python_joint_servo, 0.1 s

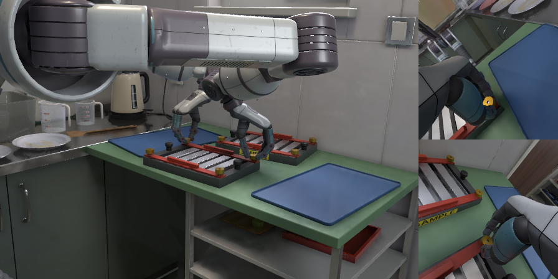R joints 117 31 -108 104 54 -92 127, 746 -101 58, 1 2 -100, 67 -74 -1, 17, tips 22 39 153, 30 79 155, 5 74 153. L joints 114 30 -104 75 114 -103 -144, 716 181 58, 0 -1 -100, 99 -14 0, 18, tips 21 -39 153, 30 -78 154, 6 -75 154. Torso joints 435. Base. Camera -315 -945 477, 69 67 -27, 71 -71 2
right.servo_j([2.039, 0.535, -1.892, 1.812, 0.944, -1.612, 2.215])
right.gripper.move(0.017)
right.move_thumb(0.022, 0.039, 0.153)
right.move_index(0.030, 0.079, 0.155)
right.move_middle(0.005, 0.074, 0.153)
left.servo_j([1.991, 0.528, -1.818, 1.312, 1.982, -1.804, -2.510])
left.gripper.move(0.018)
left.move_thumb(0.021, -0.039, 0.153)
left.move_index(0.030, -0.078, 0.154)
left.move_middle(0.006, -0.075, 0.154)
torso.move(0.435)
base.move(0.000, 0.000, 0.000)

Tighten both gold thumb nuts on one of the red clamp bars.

right.servo_j([2.016, 0.484, -1.860, 1.742, 1.026, -1.731, 2.357])
right.gripper.move(0.002)
right.move_thumb(0.025, 0.057, 0.147)
right.move_index(0.029, 0.064, 0.150)
right.move_middle(0.006, 0.072, 0.152)
left.servo_j([2.008, 0.502, -1.847, 1.342, 1.898, -1.852, -2.653])
left.gripper.move(0.002)
left.move_thumb(0.023, -0.057, 0.148)
left.move_index(0.029, -0.066, 0.150)
left.move_middle(0.006, -0.071, 0.152)
